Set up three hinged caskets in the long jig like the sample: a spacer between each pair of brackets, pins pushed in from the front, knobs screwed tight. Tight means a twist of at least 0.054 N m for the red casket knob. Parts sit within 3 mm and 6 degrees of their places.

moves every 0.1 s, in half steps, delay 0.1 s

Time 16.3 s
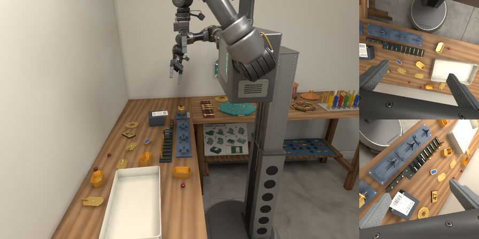C525 R488612625487580441458442430110e559544673 L504545529500600500499500400110e510467464

R475588349496486484500e384588468
R481576350502482486500e377570458
R484562355507478489500e369550447
R487552366514476493500e367532439
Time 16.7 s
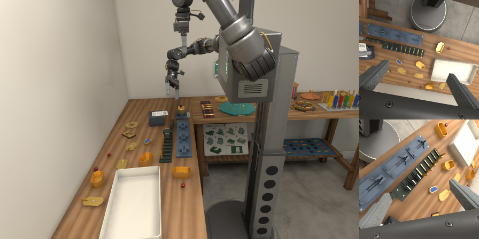C525 R483630598500578437458443430110e538562668 L504545529500600500499500400110e510467464

R492542380519474497500e367508432
R495534401525474500500e374492428
R496528420528474503500e381478424
R495524441531476506500e389464419
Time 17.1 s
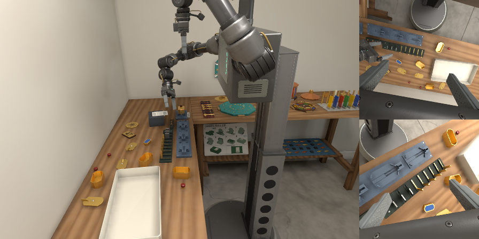C525 R481638577511583445467451419110e514565655 L504545529500600500499500400110e510467464

R492520461533478509500e401452421
R487514478532480510500e414444424
R484510492532482512500e428444428
R481504501531484514500e438442430
